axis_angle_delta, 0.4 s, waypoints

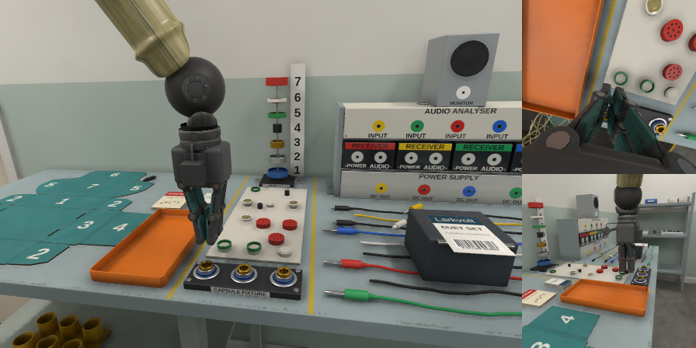R 482 -496 65, -1 -1 -100, -46 -89 1, 7. Base. Camera 5 -450 316, 91 -27 -31, -29 -96 -3

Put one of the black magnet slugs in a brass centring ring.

position: -0.2 0.1 0.0; rotation: -0.88 0.43 0.19 0.2; gripper: 0.7
base: 0.1 0.0 0.0
